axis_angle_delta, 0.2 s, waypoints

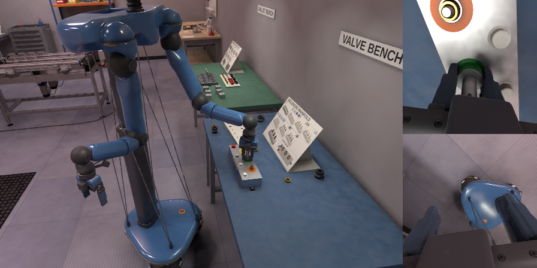R 43 -514 153, 0 0 -100, -99 12 0, 94. L 565 86 76, 0 0 -100, -100 -9 0, 35. Base. Camera 798 -1105 959, -33 79 -52, 93 37 -3

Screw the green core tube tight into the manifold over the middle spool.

right position: 0.0 0.0 0.0
left position: 0.0 0.0 0.0; rotation: 0.00 0.00 -1.00 11.5; gripper: 2.5
base: 0.0 0.0 -0.1
